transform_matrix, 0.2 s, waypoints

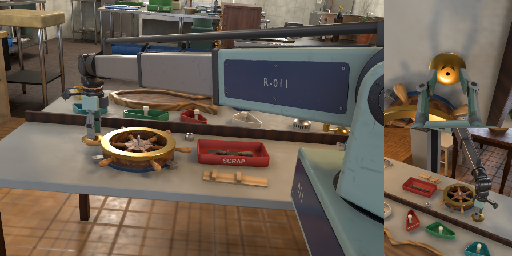R 673 -728 28, 0 1 -100, -3 -100 -1, 46. Base. Camera 288 393 500, 5 -93 -36, -100 -7 7
matrix: 0.999 -0.031 -0.004 0.673 -0.031 -0.999 0.007 -0.728 -0.004 -0.007 -1.000 0.028; gripper: 0.046
base: 0.000 0.000 0.000

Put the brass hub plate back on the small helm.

matrix: 0.999 -0.032 0.004 0.673 -0.032 -0.999 0.002 -0.729 0.004 -0.002 -1.000 0.021
base: -0.001 0.000 0.000
